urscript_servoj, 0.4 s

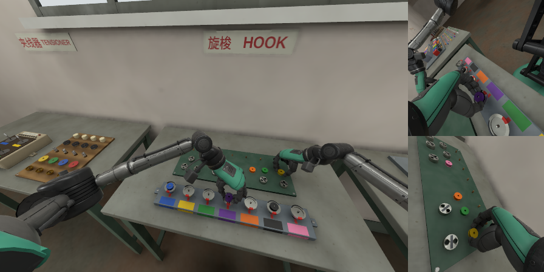R joints 50 48 -51 85 74 -54 -21, 568 -213 25, 0 0 -100, 72 69 0, 20, tips 15 28 125, 24 63 126, 6 64 126, -10 40 66, -21 39 59. L joints 53 34 -61 106 83 -73 -44, 385 -2 69, 0 0 -100, 22 98 0, 22, tips 15 -27 124, 24 -65 126, 6 -64 125, -11 -42 56, -22 -42 51. Torso joints 278. Base. Camera 126 19 525, 76 18 -62, 21 -98 -2
servoj([0.8662, 0.8299, -0.8884, 1.4753, 1.2858, -0.9490, -0.3675]) # right
rq_move(201) # right
set_thumb([0.015, 0.028, 0.125]) # right
set_index([0.024, 0.063, 0.126]) # right
set_middle([0.006, 0.064, 0.126]) # right
set_ring([-0.010, 0.040, 0.066]) # right
set_little([-0.021, 0.039, 0.059]) # right
servoj([0.9288, 0.5974, -1.0595, 1.8479, 1.4515, -1.2815, -0.7762]) # left
rq_move(197) # left
set_thumb([0.015, -0.027, 0.124]) # left
set_index([0.024, -0.065, 0.126]) # left
set_middle([0.006, -0.064, 0.125]) # left
set_ring([-0.011, -0.042, 0.056]) # left
set_little([-0.022, -0.042, 0.051]) # left
set_torso([0.278])
set_base([0.000, 0.000, 0.0000])

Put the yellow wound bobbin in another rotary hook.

servoj([0.8926, 0.8495, -0.8750, 1.5361, 1.2916, -1.0018, -0.3341]) # right
rq_move(246) # right
set_thumb([0.016, 0.041, 0.121]) # right
set_index([0.023, 0.057, 0.124]) # right
set_middle([0.006, 0.057, 0.123]) # right
set_ring([-0.010, 0.040, 0.061]) # right
set_little([-0.020, 0.039, 0.056]) # right
servoj([0.9362, 0.6173, -1.0419, 1.8692, 1.4675, -1.2954, -0.7630]) # left
rq_move(168) # left
set_thumb([0.015, -0.023, 0.124]) # left
set_index([0.024, -0.071, 0.126]) # left
set_middle([0.006, -0.070, 0.125]) # left
set_ring([-0.010, -0.040, 0.061]) # left
set_little([-0.021, -0.040, 0.056]) # left
set_base([0.000, 0.000, -0.0001])
